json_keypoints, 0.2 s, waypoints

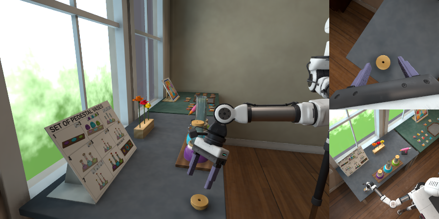R 647 551 877, 23 35 -91, 84 -54 0, 75. Base. Camera 506 1096 1255, 42 -87 -26, -90 -44 0
{"arm": {"points": [619.4, 509.4, 986.5, 606.7, 576.9, 877.3, 686.7, 525.6, 877.6]}, "base": [0.0, 0.0, 0.000]}

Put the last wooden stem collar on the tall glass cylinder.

{"arm": {"points": [618.4, 513.5, 977.4, 604.1, 581.7, 868.7, 685.6, 532.9, 868.9]}}
